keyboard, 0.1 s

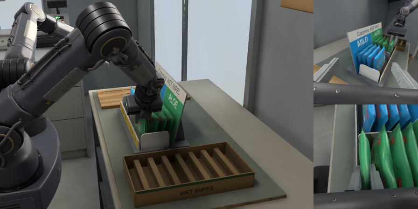R -64 505 1094, -17 81 56, 96 1 27, 15. L -169 409 1470, 66 19 -72, -74 0 -68, 110. Base. Camera 611, -1 38 92, 100 2 0

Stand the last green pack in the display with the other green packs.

R> z7
